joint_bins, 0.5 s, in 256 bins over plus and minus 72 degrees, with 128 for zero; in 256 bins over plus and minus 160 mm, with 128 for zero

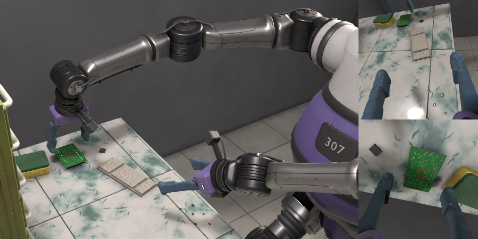R joints 87 28 -99 30 -94 84 -87, 668 -450 54, 0 -20 -98, 100 0 0, 80. L joints 99 11 -120 88 -34 3 -47, 533 -134 104, 24 -84 -50, -96 -27 0, 100. Torso joints 134. Camera 1035 513 803, -50 -66 -55, -82 57 5

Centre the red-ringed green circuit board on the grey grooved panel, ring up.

122 123 129 118 128 122 121 181 128 128 128 128 128 128 128 255 128
